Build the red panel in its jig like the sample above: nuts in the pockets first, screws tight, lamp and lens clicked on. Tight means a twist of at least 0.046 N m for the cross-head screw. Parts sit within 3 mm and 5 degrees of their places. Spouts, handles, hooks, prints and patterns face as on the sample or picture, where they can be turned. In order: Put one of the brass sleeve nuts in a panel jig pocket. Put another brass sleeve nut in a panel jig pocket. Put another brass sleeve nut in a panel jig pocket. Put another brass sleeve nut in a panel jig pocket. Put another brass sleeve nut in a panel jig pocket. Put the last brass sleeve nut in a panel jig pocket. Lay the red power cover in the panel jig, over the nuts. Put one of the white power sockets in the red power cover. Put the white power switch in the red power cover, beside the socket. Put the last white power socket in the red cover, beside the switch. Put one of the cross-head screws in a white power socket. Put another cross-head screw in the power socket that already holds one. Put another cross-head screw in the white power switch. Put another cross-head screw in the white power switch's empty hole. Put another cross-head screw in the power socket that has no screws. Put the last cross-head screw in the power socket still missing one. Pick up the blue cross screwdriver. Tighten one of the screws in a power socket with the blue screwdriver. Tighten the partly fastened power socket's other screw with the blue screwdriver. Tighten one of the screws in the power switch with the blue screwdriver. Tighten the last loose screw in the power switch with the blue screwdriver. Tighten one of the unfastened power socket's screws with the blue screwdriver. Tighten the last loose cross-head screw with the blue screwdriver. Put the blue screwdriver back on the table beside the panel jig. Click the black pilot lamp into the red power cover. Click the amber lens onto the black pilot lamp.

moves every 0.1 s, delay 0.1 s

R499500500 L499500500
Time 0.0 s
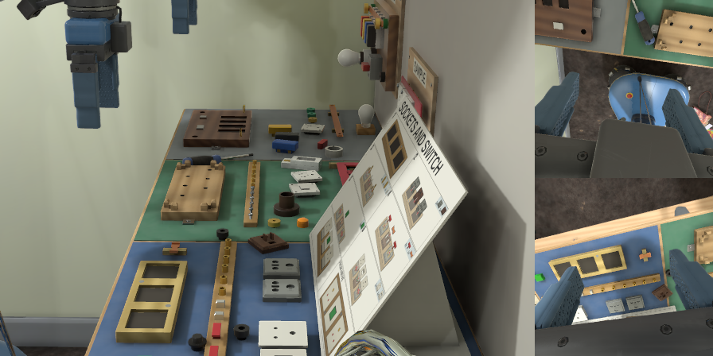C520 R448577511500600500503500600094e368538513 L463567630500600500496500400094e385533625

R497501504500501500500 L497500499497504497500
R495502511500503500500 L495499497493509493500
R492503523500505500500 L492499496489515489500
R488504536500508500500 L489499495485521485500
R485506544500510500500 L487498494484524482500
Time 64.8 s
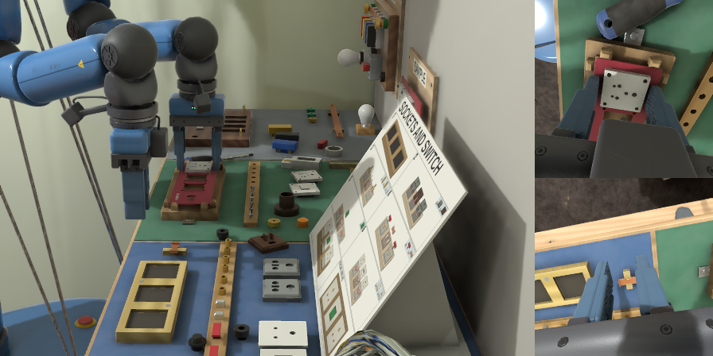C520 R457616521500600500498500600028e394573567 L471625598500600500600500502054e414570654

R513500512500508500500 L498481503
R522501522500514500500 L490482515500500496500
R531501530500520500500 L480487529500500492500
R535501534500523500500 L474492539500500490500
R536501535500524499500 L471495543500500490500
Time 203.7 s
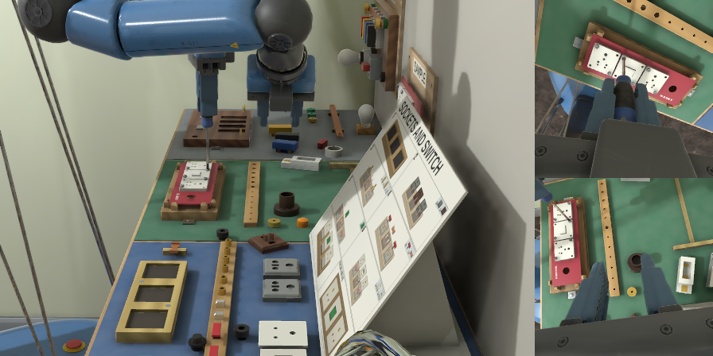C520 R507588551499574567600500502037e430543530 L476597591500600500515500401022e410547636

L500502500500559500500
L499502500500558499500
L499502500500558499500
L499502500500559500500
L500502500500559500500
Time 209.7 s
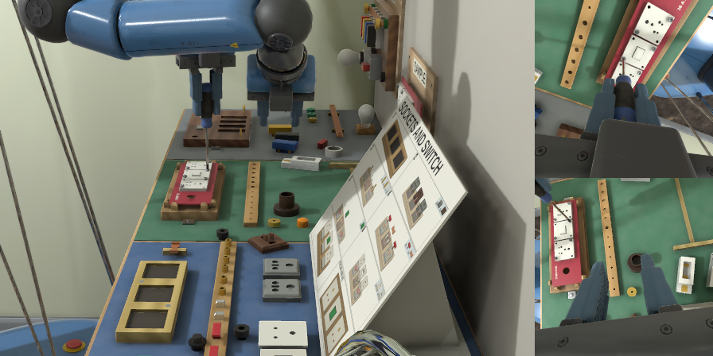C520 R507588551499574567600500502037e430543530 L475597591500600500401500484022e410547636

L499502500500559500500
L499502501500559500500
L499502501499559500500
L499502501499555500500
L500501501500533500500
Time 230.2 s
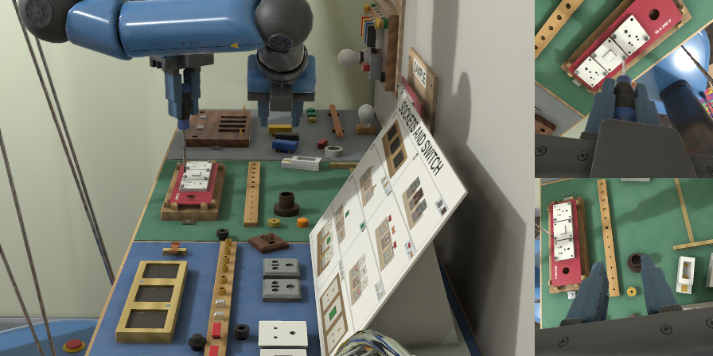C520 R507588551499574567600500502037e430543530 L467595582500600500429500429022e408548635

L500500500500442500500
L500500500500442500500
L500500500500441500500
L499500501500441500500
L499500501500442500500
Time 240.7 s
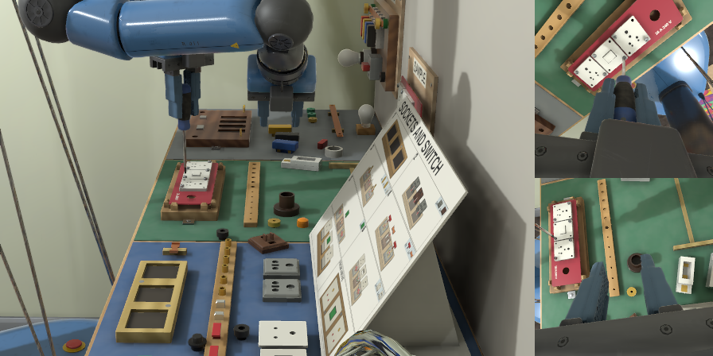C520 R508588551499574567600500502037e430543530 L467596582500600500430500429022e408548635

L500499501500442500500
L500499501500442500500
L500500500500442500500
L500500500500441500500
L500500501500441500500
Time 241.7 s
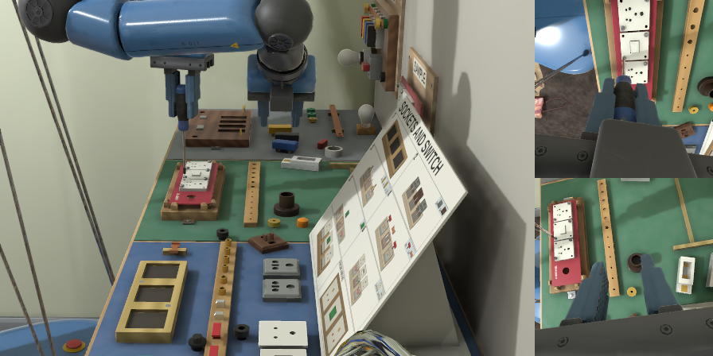C520 R507588551499574567600500502037e430543530 L466596583499600500599501489022e408548635

L499500500500446499500
L500500500500467500500
L500499500500489500500
L500499500500498500500
hold
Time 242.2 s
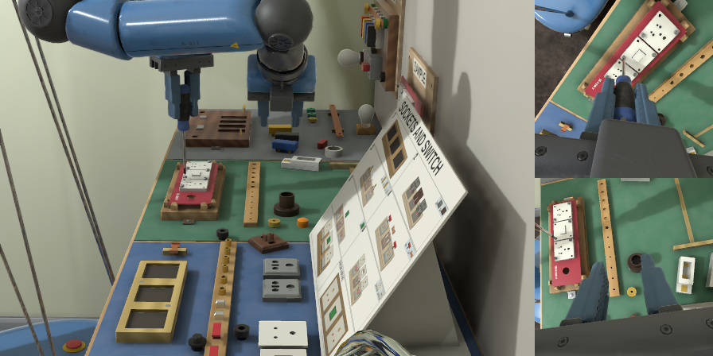C520 R507588551499574567600500502037e430543530 L466596583500600500586500550022e408548636

hold
L500503500500501500500
L500506500500506500500
L500505501500526500500
L500502501500547500500
L500502500500556500500
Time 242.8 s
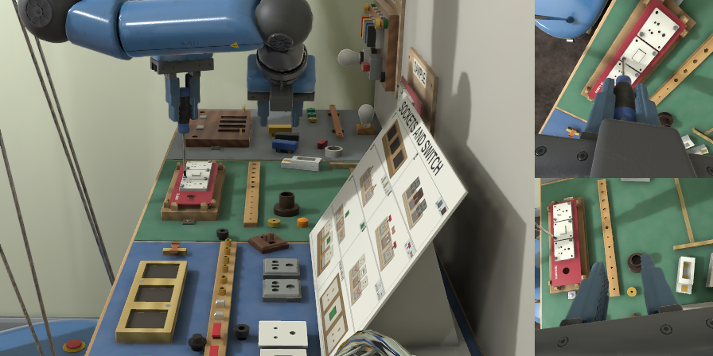C520 R507588551499574567600500502037e430543530 L467597583500600500594500534022e408548636

L500502500500558500500
L500502500500559500500
L500502500500559500500
L500502500500559500500
L500502500500559500500
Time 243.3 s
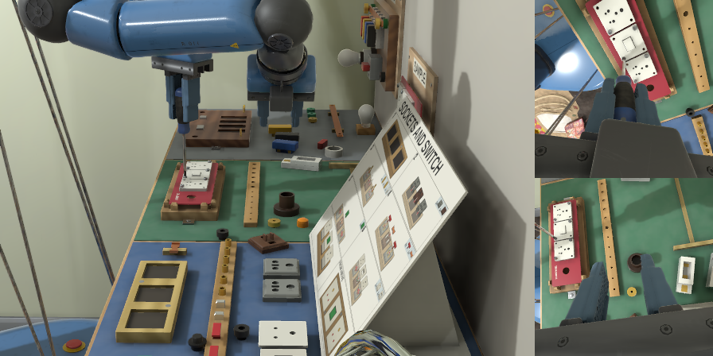C520 R507588551499574567600500502037e430543530 L467597582500600500573500432022e408548635

L500502500500559500500
L500502500500559500500
L500502500500559500500
L500502500500559500500
L500503500500559500500
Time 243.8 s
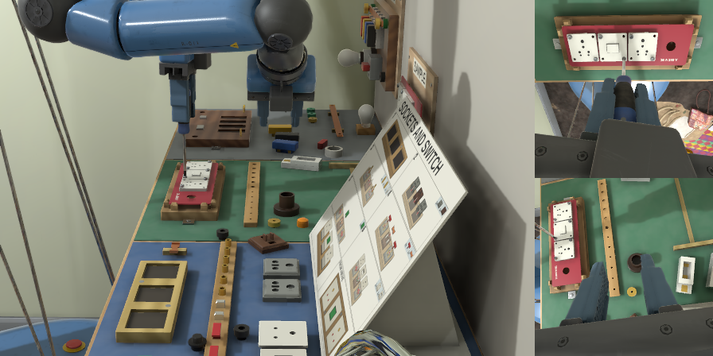C520 R507588551499574567600500502037e430543530 L467597582500600500471500404022e408548635

L500503500500559500500
L499503500500559499500
L499503500500559499500
L499503500500559500500
L500503500500558500500
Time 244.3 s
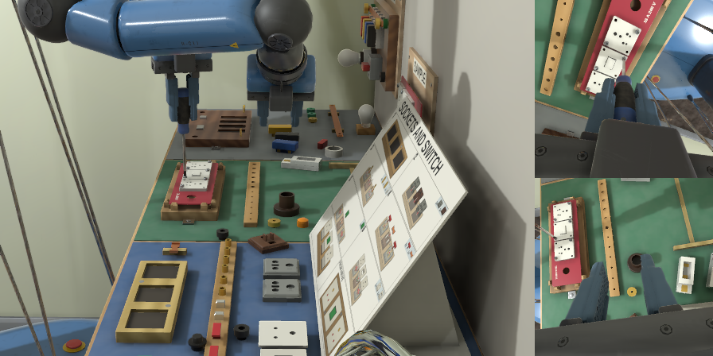C520 R507588551499574567600500502037e430543530 L466597582500600500401500485022e408548635

L499503500500558500500
L499503500500559500500
L499503501500559500500
L500502501499555500500
L500502501499533500500
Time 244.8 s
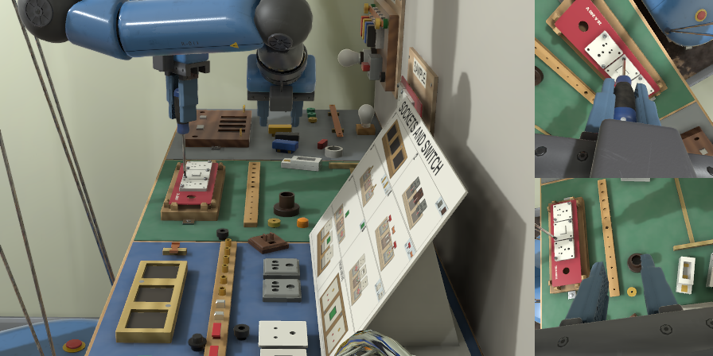C520 R507588551499574567600500502037e430543530 L466597582500600500442500582022e408548635

L500500500500507500500
L500496500500478500500
L500493499500455500500
L500495500500445500500
L500498500500442500500
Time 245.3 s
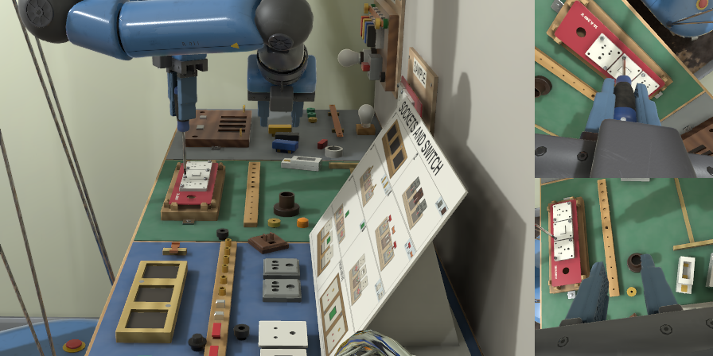C520 R508588551498574567600500502037e430543530 L466596582500600500437500577022e408548635

L500500500500442500500
L501500499500442500500
L501500500500442500500
L500500500500442500500
L500500500500441500500
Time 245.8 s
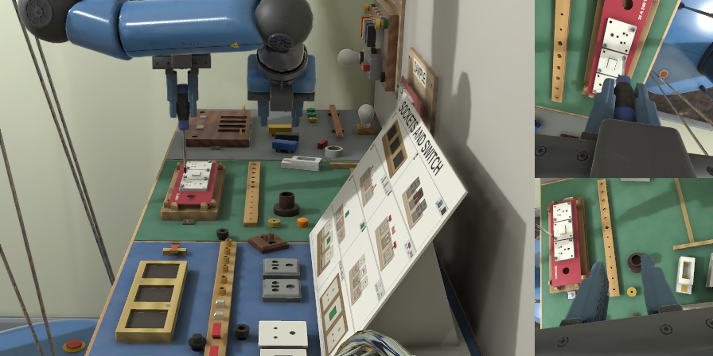C520 R507588551499574567600500502037e430543530 L467596582500600500403500477022e408548635

L500500500500441500500
L500499501500442500500
L500499501500442500500
L500500501500442500500
L500500501500442500500
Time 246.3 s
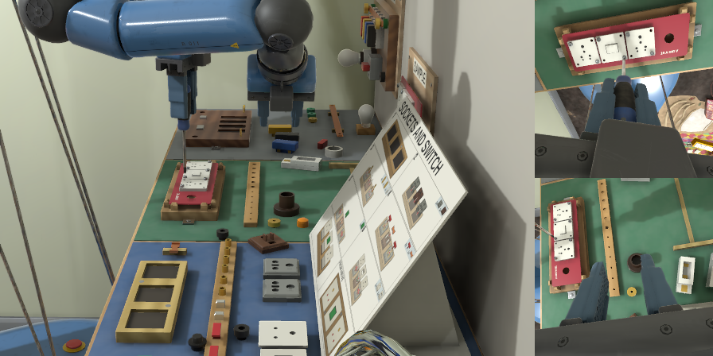C520 R507588551499574567600500502037e430543530 L467596582500600500478500402022e408548635

L500500500500441500500
L500500500500441500500
L500500500500442500500
L499500501500442500500
L499500500500442500500
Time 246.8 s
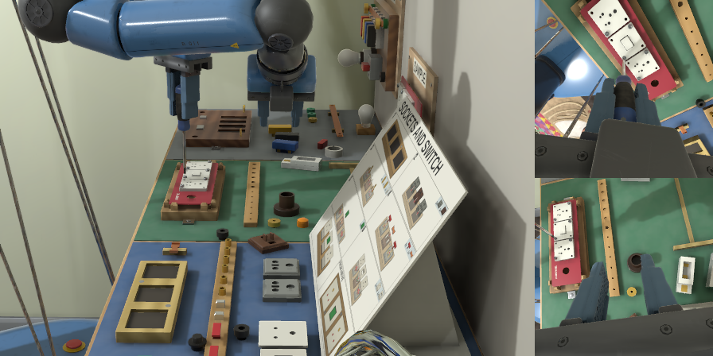C520 R507588551499574567600500502037e430543530 L467596583500600501578501438022e408548635

L499500500500442499500
L499500500500442499500
L499500500500446500500
L500499500500466500500
L500499500500488500500
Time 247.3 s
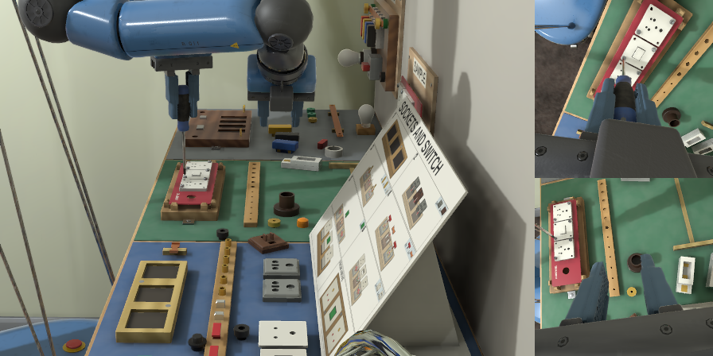C520 R507588551499574567600500502037e430543530 L466596583500600500591500541022e408548636

hold
hold
L500504500500501500500
L500507500500506500500
L500504501500525500500
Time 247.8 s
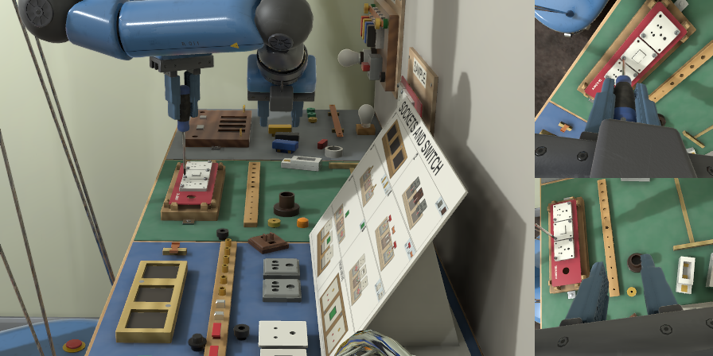C520 R507588551499574567600500502037e430543530 L466597583500600500587500550022e408548636

L500503501500544500500
L500503501500553500500
L500503500500555500500
L500503500500555500500
L500503500500555500500
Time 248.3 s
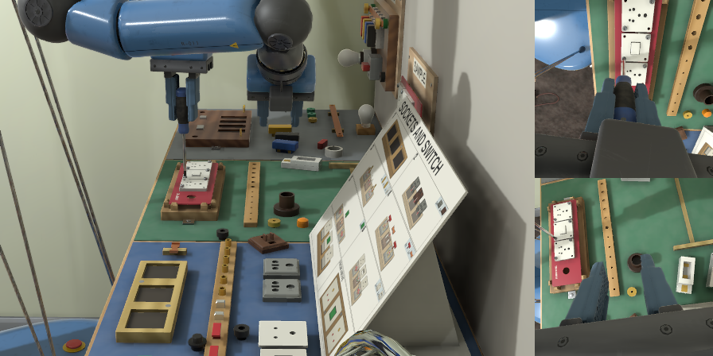C520 R507588551499574567600500502037e430543530 L467597583500600500597500476022e408548636

L500503500500555500500
L500503500500556500500
L500503500500556500500
L500503500500556500500
L500503500500555500500
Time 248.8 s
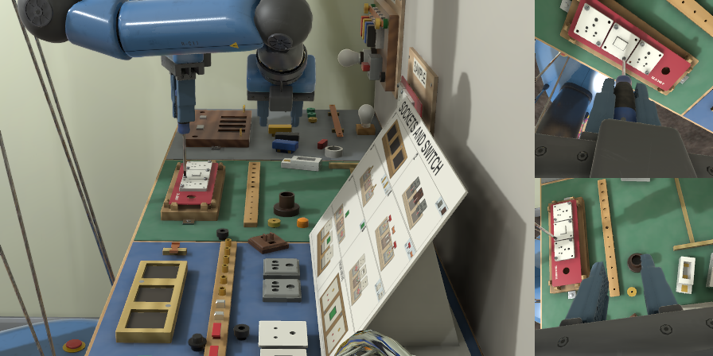C520 R507588551499574567600500502037e430543530 L467597582500600500527500404022e408548635

L500503500500555500500
L500503500500556500500
L500503500500556500500
L500503500500555500500
L499503500500555500500
